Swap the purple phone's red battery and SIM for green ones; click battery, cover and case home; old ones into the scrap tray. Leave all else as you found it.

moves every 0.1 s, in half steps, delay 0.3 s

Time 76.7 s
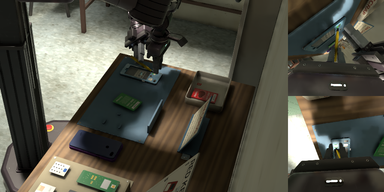C541 R522731561500600500462500408020e509630496 L505723561504538408566429474008e442678667

hold
hold
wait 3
R491494488500502500540 L490496501
R480490475500504500540 L481490505
R465486455500506500540 L470484517
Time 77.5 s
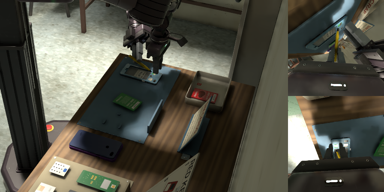C541 R522731561500600500462500408020e509630496 L504723562504538408566429474008e441678667

R454484438500508500540 L459480532e464482528
R446484424500508500540 L459478553
R442488419500510500527 L462478568
R441494421499510502500 L467480575
R443498422499510502500e450488429 L471480573
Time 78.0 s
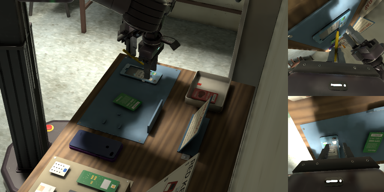C541 R514728550500600500457500410052e506628486 L497719568504539408566429474008e435675672

R444502423500510500500e444486432 L478484556
R449504431500508500500 L485490535
R460504448500506500500 L491496516
R475506468 L497500505501500498500
R488504484500502500500
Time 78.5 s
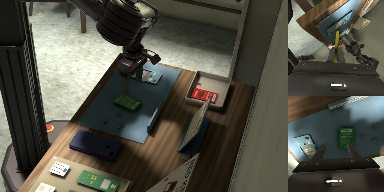C541 R499727529500600500449500414072e492625465 L489715586504538408566430474008e426662685

hold
hold
hold
hold
hold
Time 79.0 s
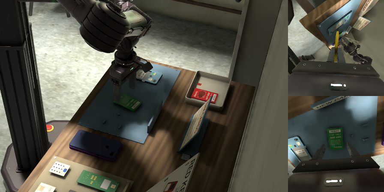C541 R494728523500600500447500415072e484624457 L489714587504539408565429473008e425660687

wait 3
R498504499500500500497
R498510499
R498518499
R500524500
R500524500500500500497
R499518497500500500497
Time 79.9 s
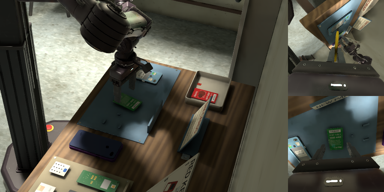C541 R494729523500600500447500415072e484625458 L489714587504539408565429473008e425661687

R500510500
R498506499
R497502501
hold
R499498502500500500497
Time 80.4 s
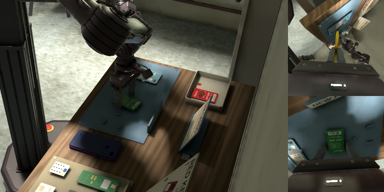C541 R495735522500600500447500415066e485627459 L489714587504539408565429473008e425661687

hold
R498498499500500500497
hold
R498500499500500500497
hold
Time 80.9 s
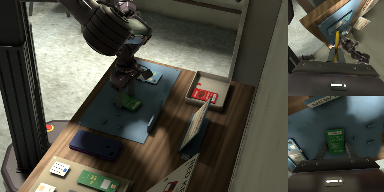C541 R495735523499600500447500415060e485628459 L489714587504539408565429473008e425661687

R498500499498500499497
hold
R498498499500500500497
hold
hold
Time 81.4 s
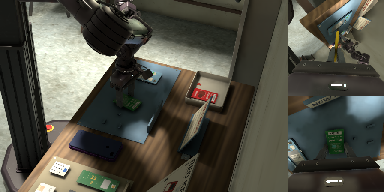C541 R495735523500600500447499415054e485628459 L489714587504539408565429473008e425661687

hold
R499494502
R499488506500498500500
R501480523500496500500
R505474544499494502500
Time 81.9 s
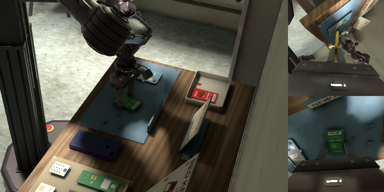C541 R495735522499600500447499415054e485628459 L489714587504539408565429473008e425661687

R509476569499492506500
R511482591498490508500e573510587
R511490600498488508500e572510600
R511496600498488508500e561510600
R510502597499488506500
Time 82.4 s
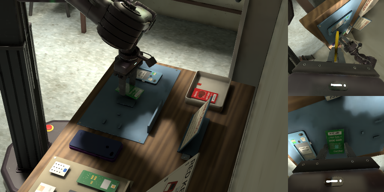C541 R496730534496600499451498413054e493628466 L489714587504539408565429473008e425661687

R509506587499490506500 L497498498
R507506566500492504500
R504506541501494503500
R501504519
hold
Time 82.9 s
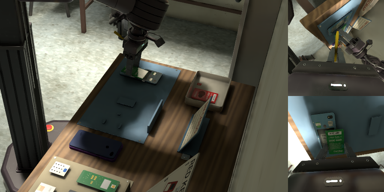C541 R500730560490599496461493408054e508632493 L489714587504539408565429473008e425661687

hold
hold
hold
hold
hold
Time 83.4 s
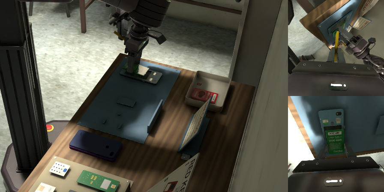C541 R500731564489599496463493407054e509633499 L489714587504539408565429473008e425661687

hold
R502502497
R504506497
R505510498503502499500
R505510498
R504510497
R502508501
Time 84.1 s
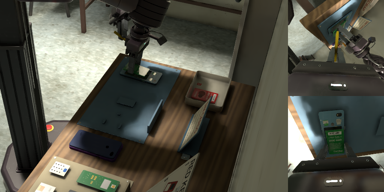C541 R501732564489599497463493407054e509633499 L489714587504539408565429473008e425661687

R501504503504500497500
R499502502506502497500
R498502499507502495500
R501502498507500495500
R502502497503500495500
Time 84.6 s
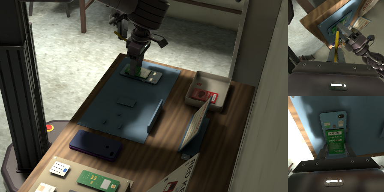C541 R502734565490600499462496408054e509635499 L489714587504539408565429473008e425661687

R502502497500500496500
R499500497500500496500
R499500497500500496507
hold
hold
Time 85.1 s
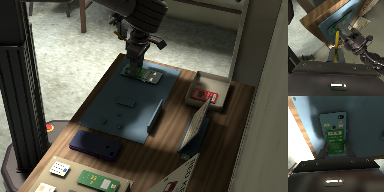C541 R503735565494600503461500408054e508635496 L489714587504539408565429473008e425661687

hold
hold
hold
hold
hold
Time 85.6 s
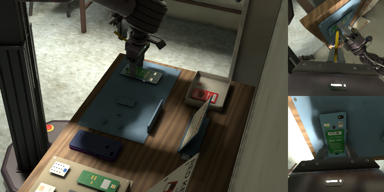C541 R503735564496600503461501408061e508635495 L489714587504539408565429473008e425661687

R499496497497500496500
R502492497495500493500
R505492496497500494500
R507496495
R506500494
hold
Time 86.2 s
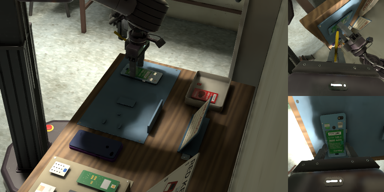C541 R503734564499600501461500408061e508635496 L489714587504539408565429473008e425661687

hold
R498498499500500500463
hold
hold
hold
R499500497
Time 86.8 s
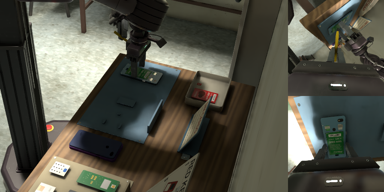C541 R504734564500600500461500408061e508634496 L489714587504539408565429473008e425661687

hold
hold
hold
R501500498
R501504498
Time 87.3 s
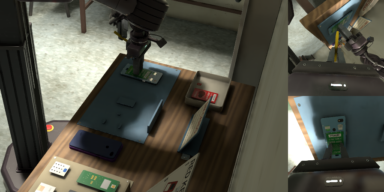C541 R505734564500600500461500408024e508634496 L489714587504539408565429473008e425661687

hold
R498504499
R498506499
hold
hold
R498502499
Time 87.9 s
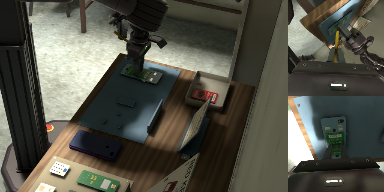C541 R505736564500600500461500408024e508635496 L489714587504539408565429473008e425660687

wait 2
R497496496
R497490494500500500540
R492478477500500500540
R485470457500498500540
R475472434501498498540
R470480414500498500540e471472420
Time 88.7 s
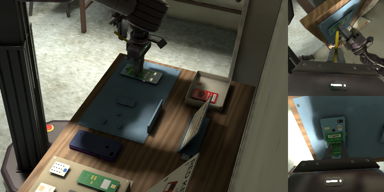C541 R505734563500600500461500408024e508635496 L489714587504539408565429473008e425661687

R468484406500498500540
R467486404500500500535
R465490403500500500500
R465492403500498500500
R464494404
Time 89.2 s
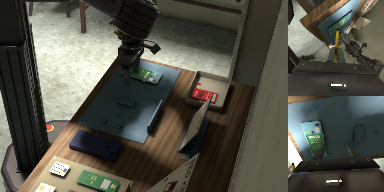C541 R497728539500600500463500407086e498627472 L489714587504539408565429473008e425660687

R466494405
R467496404500498500500
R467498404
R467500404
R466500405
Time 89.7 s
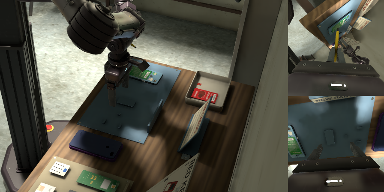C541 R489726516500600501464501407092e478622453 L489714587504539408565429473008e425660687

R464502404500498500500
R467506404
R468510409
R471512417498498499500
R478512437
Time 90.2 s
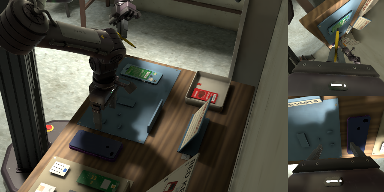C541 R480727489500600501465501406092e442616441 L489714587504539408565429473008e425661687

R485508462
R494504483
R497500496
hold
hold
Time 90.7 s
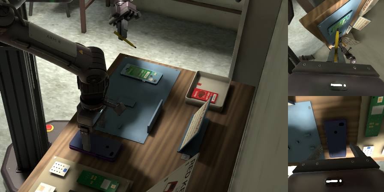C541 R474730472500600501466501406092e424612443 L489714587504539408565429473008e425661687

hold
hold
R498498503
hold
hold
R499500502
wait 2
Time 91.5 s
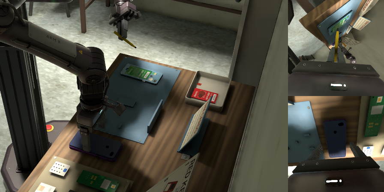C541 R474730472500600500466501406092e424612443 L489714587504539408565429473008e425661687

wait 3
R497506501
R496512500499500502500
R496520500e516510495
R496524500
R497518501
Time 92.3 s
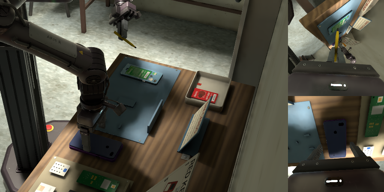C541 R474731472500600500466500406092e426612442 L489714587504539408565429473008e425661687

R497508501
hold
hold
R497500501498500499460
R497500501498500499460
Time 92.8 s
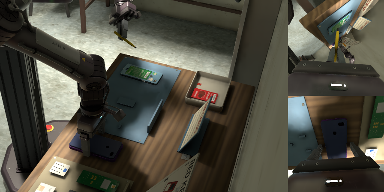C541 R473735472499600500466500406092e429613442 L489714587504539408565429473008e425661687

R499498502500500500460
R499498502
hold
R497498501500500500460
R497498501500500500490
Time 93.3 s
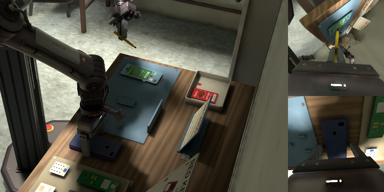C541 R473736472500600500466500406088e429613442 L489714587504539408565429473008e425661687

R499498502500500500490
R499500502500500500490
hold
hold
R497498501
hold
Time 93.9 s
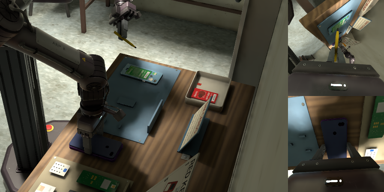C541 R473736472499600500466500406071e429613442 L489714587504539408565429473008e425661687

hold
R501492503
R502486508
R507478529
R513472551
R520472575499502502500
R524478592
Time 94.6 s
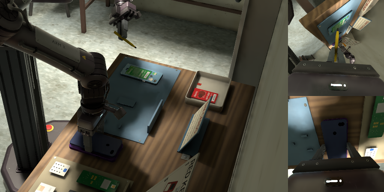C541 R474734473499600500466500406071e428613442 L489714587504539408565429473008e425661687

R527486600498502503500
R528490602
R528492602
R526494601499502502500e640526553
R526498601
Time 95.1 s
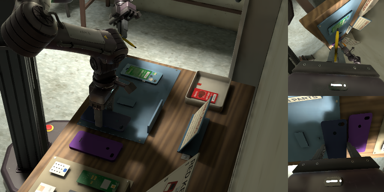C541 R481728496498600499464498407071e446618442 L489714587504539408565429473008e425661687

R529500601497502501500
R528502602
R528502602499500502500
R528504602499500502500
R526506601499502502500e570518604
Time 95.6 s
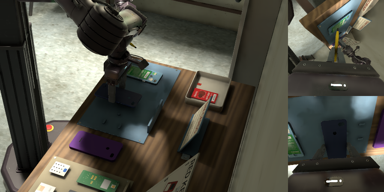C541 R489728524496600497463496407071e483626457 L489714587504539408565429473008e425661687

R526510597499502502500e561506608
R525512590e549498601
R518512567e529502576
R510508540500500500500
R503504515
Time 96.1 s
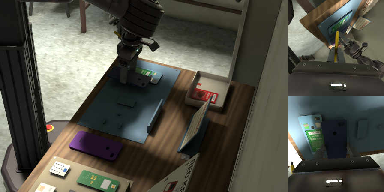C541 R497730551494600496462494408071e504631484 L489714587504539408565429473008e425661687

hold
R498500499
hold
hold
hold
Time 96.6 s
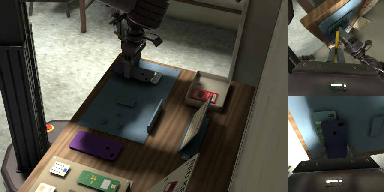C541 R499732559494600495462494408071e509632496 L489714587504539408565429473008e425660687

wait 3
R499498497
R498500495
R498500495
hold
hold
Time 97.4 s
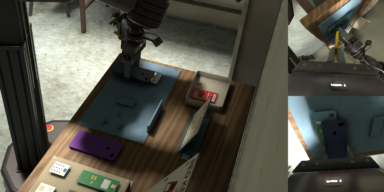C541 R499732559494600495462494408071e509632496 L489714587504539408565429473008e425660687

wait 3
R506500501
R513500505
R525502512
R532504516
R531504515
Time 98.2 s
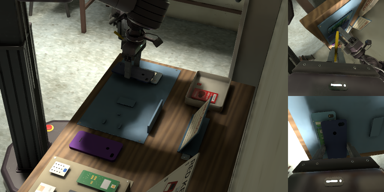C541 R499732559494600495462494408071e508632495 L489714587504539408565429473008e425660687

R524506511
R511508504
R503508499
R497506498501500498500
R495504497
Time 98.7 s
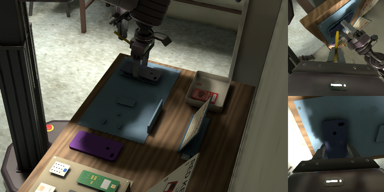C541 R507733563494600495463493408071e510632500 L489714587504539408565429473008e425660687

R491502495
R491500495
R493498496502500497500
R496500495503500495500
R496500495503502495500
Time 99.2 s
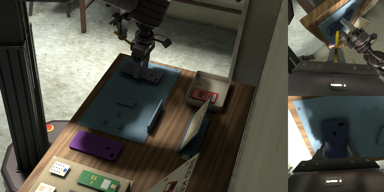C541 R507735563495600496462494408071e509633500 L489714587504539408565429473008e425660687

R497500498504500497510
R498500499503500499508
hold
hold
hold
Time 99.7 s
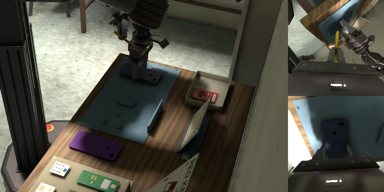C541 R506735562498600498462498408071e509633497 L489714587504539408565429473008e425660687

hold
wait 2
R499494497502500497500
R499490497
R499494497502500497500
R504498497
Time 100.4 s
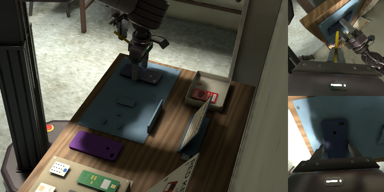C541 R506735562498600499462498408079e508634497 L489714587504539408565429473008e425660687

hold
hold
R498500499500500500465
hold
hold
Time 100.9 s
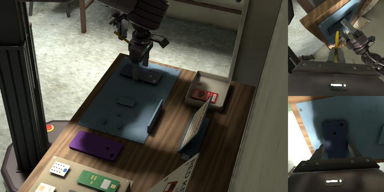C541 R507734562500600500462500408079e508633495 L489714587504539408565429473008e425660687

hold
hold
hold
hold
R499500497
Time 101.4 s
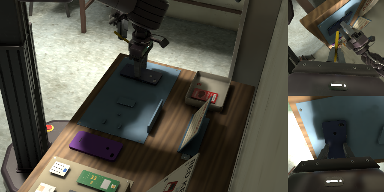C541 R507734562500600500462500408044e508633496 L489714587504539408565429473008e425660687

hold
R499502497
R498504499
R498508499
R498508499
R499510497
R499514497
R499516497
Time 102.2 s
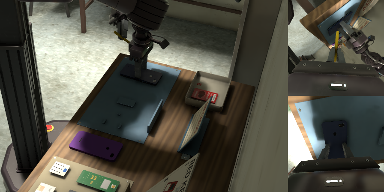C541 R507735562500600500462500408044e508633496 L489714587504539408565429473008e425660687

R497518496
hold
hold
hold
R497504496
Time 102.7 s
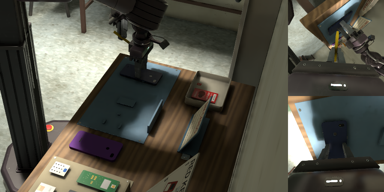C541 R507735562500600500462500408044e508634496 L489714587504539408565429473008e425661687

R497494496500500500540
R496486491500500500540
R493480484500500500540
R483478461500500500540
R473476434500500500530
R466480413e469474416
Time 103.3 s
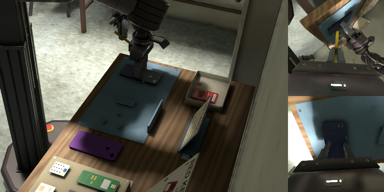C541 R507734561500600500462500408055e508633495 L489714587504539408565429473008e425661687

R463486402500498500500e458472408
R462488401e445476405
R460490400e433478407
R461494398500498500500e418476409
R463496399
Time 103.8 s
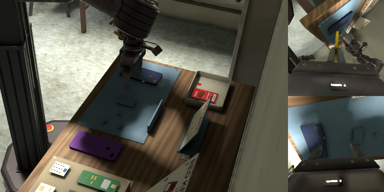C541 R498728538500600500463500407092e498626471 L489714587504539408565429473008e425661687

R460498400
R460500400
R463500399500498500500
R463502399
R460504400
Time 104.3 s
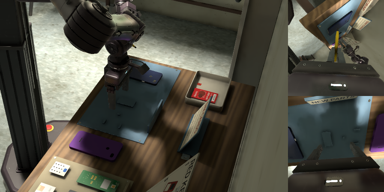C541 R488728510500600500463500407092e469620448 L489714587504539408565429473008e425661687

R460508400
R462512403498498499500
R466514413
R475514434500498500500
R483512456
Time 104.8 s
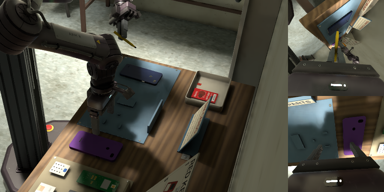C541 R478729485500600500464500407092e438616441 L489714587504539408565429473008e425661687

R493506480
R496500495
hold
hold
hold
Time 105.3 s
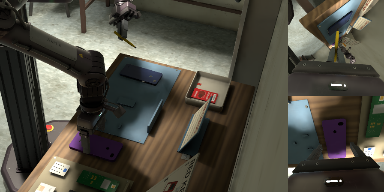C541 R474732472500600501466501406092e425613442 L489714587504539408565429473008e425661687

hold
hold
R500498504
hold
hold
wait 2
